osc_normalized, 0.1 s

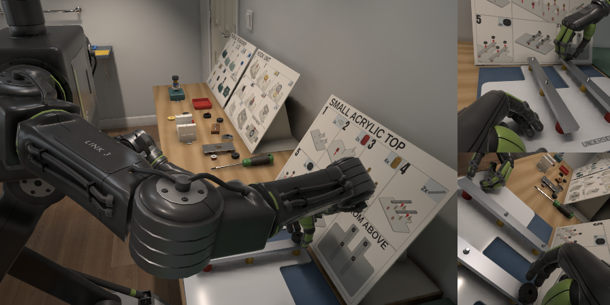R 500 -254 63, 2 1 -100, -3 100 1, 31, tips 15 24 124, 24 70 125, 6 70 125, -10 40 66, -21 39 59. L 288 -81 28, 1 -71 -70, -100 0 -1, 20, tips 15 -29 124, 24 -64 125, 6 -64 125, -10 -40 66, -21 -39 60. Base. Camera 232 -746 544, 21 86 -47, 97 -23 0

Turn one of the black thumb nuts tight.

[0.000, 0.000, 0.000, 0.006, 0.000, 0.327, 0.35, 0.000, 0.000, 0.000, 0.000, 0.000, 0.000, 0.000, 0.000, 0.000, 0.000, 0.000, 0.000, 0.000, 0.000, 0.000, 0.003, 0.001, -0.001, 0.000, 0.000, 0.000, 0.54, 0.000, 0.000, 0.000, 0.000, 0.000, 0.000, 0.004, -0.006, 0.001, 0.000, 0.000, 0.000, 0.000, 0.000, 0.000, 0.000, 0.000, 0.000]
